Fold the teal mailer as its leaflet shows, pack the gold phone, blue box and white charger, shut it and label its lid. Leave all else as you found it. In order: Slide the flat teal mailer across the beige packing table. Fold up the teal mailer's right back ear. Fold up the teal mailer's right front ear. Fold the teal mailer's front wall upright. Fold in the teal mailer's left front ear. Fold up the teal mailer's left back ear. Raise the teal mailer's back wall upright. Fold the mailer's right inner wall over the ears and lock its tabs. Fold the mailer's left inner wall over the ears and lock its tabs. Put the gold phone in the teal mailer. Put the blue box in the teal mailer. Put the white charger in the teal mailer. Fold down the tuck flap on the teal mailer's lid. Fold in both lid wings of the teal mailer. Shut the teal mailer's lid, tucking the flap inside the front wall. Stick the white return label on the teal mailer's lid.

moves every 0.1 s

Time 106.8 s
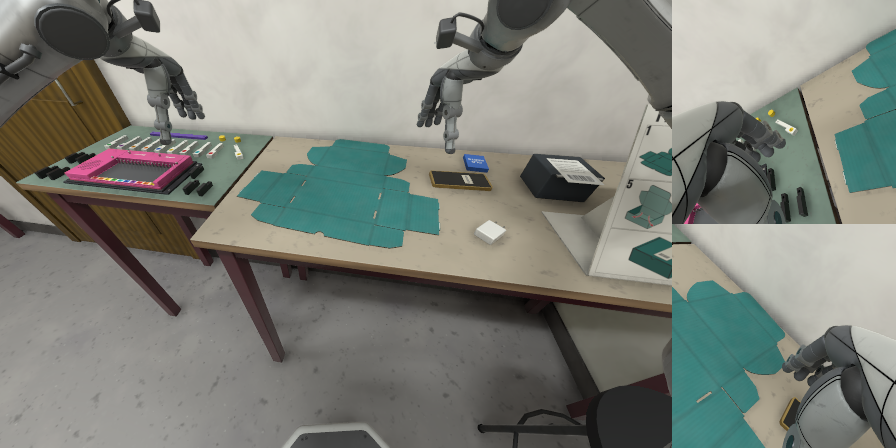C543 R546551363500600500495500600104t509490633i525612635m507613635r489613631e621537308 L426548364500600500505500400104t509510633i525388635m506387635r489387631e367547295

R500499499 L500499499t500499500i500501500m500501500r500501500
Lt501490501i501499500m500516501r500511502
Lt503479503i502514504m500517501r500517503
Lt506463503i505517504m502512502r499517502
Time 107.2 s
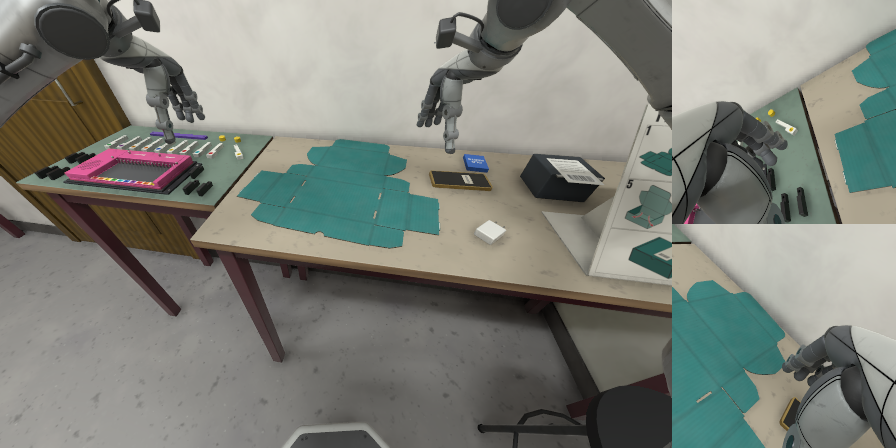C543 R546551363500600500495500600104t509490633i525612635m507613635r489613631e621537308 L426548364500600500505500400079t511494636i527395637m507402636r489400634e367547295

Lt506466500i504517503m501510502r499517501
Lt505472498i501517502m501510502r500516499
Li498517501m500511501r500515499
Li498513500m500512500r500513499
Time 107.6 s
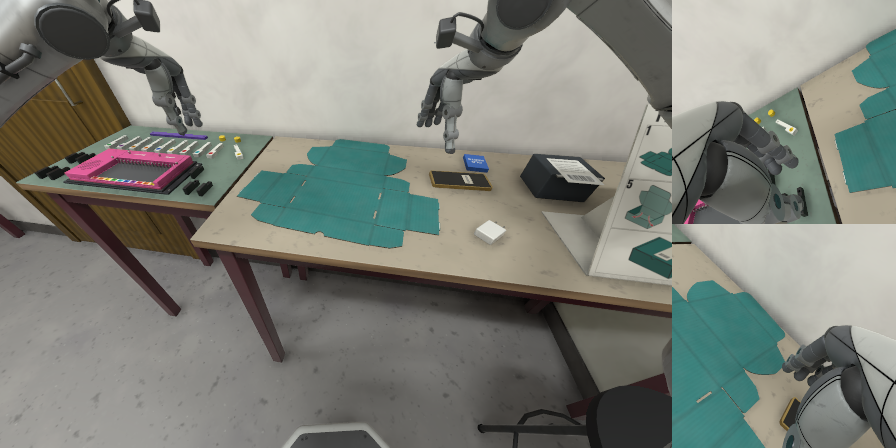C543 R546551363500600500495500600104t509490633i525612635m507613635r489613631e621537308 L426548364500600500505500400027t517461635i528421640m508415639r488421633e367547295

Li499509499m499512499r500511499
Li500502500m499512499r501511499
Li499503499m499512498r501511499
Li499505499m500512498r500508499
